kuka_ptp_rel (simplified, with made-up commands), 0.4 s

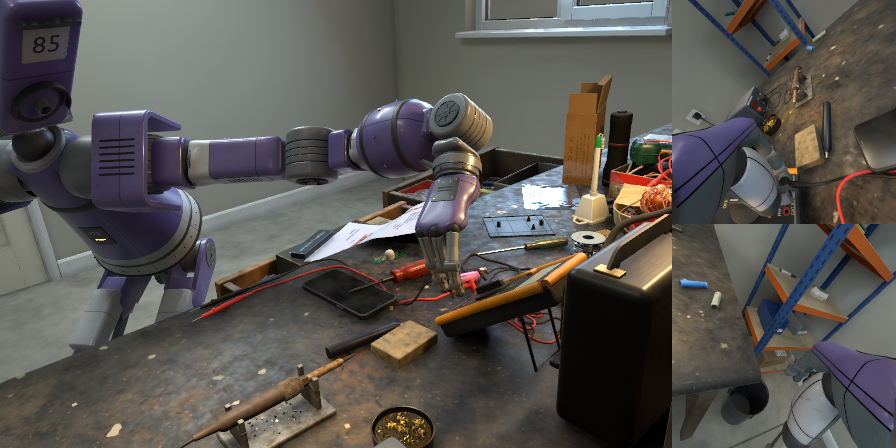R joints 138 21 -75 113 -114 104 -95, 521 16 104, 0 0 -100, 100 0 0, 96, tips 15 -12 123, 21 106 124, 4 106 125, -13 107 122. L joints -25 84 94 42 106 -86 -76, 360 731 65, 16 13 -98, -93 35 -10, 0, tips 14 -37 123, 17 -55 125, 6 -44 66, -13 -78 122. Torso joints 191. Camera 1017 722 421, -91 -19 -37, -16 98 -9

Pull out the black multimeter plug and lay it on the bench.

L: PTP_REL {A1 0.28, A2 -2.40, A3 0.12, A4 4.96, A5 -0.64, A6 1.68, A7 1.34}
